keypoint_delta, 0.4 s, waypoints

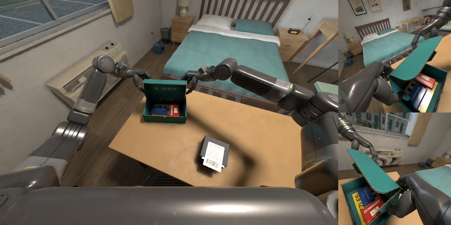R 84 428 458, -42 90 -12, -45 -9 89, 46, tips 15 17 124, 22 79 125, 4 77 125, -12 77 122, -27 80 109. L -122 428 470, 40 90 -17, -55 8 -83, 46, tips 15 -17 124, 22 -79 126, 4 -77 125, -13 -78 121, -27 -80 109. Base. Head 0 54. Camera 1410, 0 82 57, 100 0 0

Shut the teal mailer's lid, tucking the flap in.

R497523460495506535508500507t502503500i499497500m500500500r500500500l500500500 L498523461503508524498499516t501498500i499503499m500500500r500500500l500500500 B500500500
